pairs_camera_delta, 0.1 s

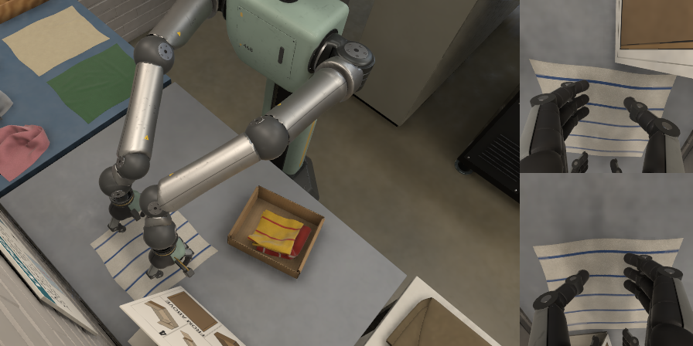R -368 137 1225, -8 50 86, 72 -57 40, 51, tips 0 -35 145, 23 34 146, 0 34 147, -23 34 146. L -247 253 1164, -8 50 86, -71 57 -40, 51, tips 0 35 145, 23 -34 146, 0 -34 146, -23 -34 147. Base. Camera 1202, 8 -50 -86

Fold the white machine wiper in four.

R: position x=+0 y=+3 z=+2 rotation rx=+0.1 ry=+0.0 rz=+0.0 grip=+1 thumb thumb_x=+0 thumb_y=+0 thumb_z=+0 index index_x=+0 index_y=+0 index_z=-1 middle middle_x=+0 middle_y=+0 middle_z=-1 ring ring_x=+0 ring_y=+1 ring_z=+0 | L: position x=-1 y=+2 z=+2 grip=+1 thumb thumb_x=+0 thumb_y=+1 thumb_z=+0 index index_x=+0 index_y=+0 index_z=+0 middle middle_x=+0 middle_y=-1 middle_z=+0 ring ring_x=+0 ring_y=+0 ring_z=+0 | base forward=+0 left=+0 turn_left=+0.0
